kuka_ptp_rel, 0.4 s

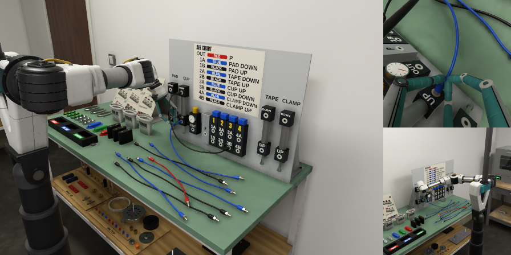R joints 86 -12 -107 51 74 -91 -28, 703 62 128, 24 -41 -88, -2 90 -43, 0, tips 0 -10 200, 5 2 200, -1 3 200. Torso joints 494. Base. Camera -223 -933 668, 67 63 -38, 69 -72 1

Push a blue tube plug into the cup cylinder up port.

PTP_REL {A1 -0.68, A2 -2.06, A3 -0.25, A4 -4.98, A5 0.14, A6 0.82, A7 -2.71}
GRIP(78.8)
